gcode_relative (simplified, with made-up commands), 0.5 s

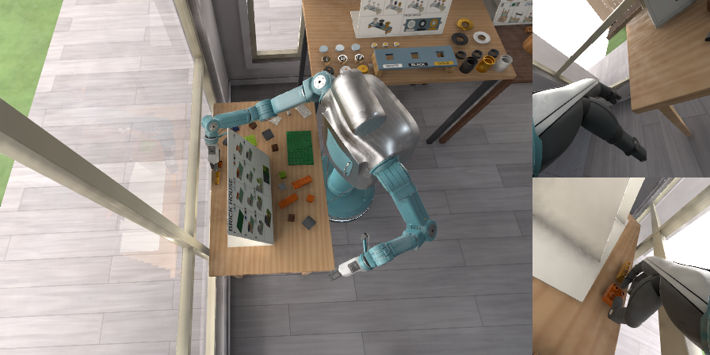R 669 -263 18, 1 0 -100, 54 84 0, 11, tips 17 29 106, 18 66 108, 7 43 74. L 399 439 32, 0 0 -100, -100 0 0, 96, tips 15 12 123, 21 -106 124, 4 -106 125. Base. Camera 707 396 1332, -15 -34 -93, -89 46 -2

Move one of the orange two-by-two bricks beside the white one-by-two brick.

T1 G91 G1 X-0.5 Y-1.3 Z5.0 A0.0 B0.0 C0.0 S16.9
T1 M100 (thumb) -0.3 -3.3 0.1
T1 M100 (index) -1.0 2.3 0.1
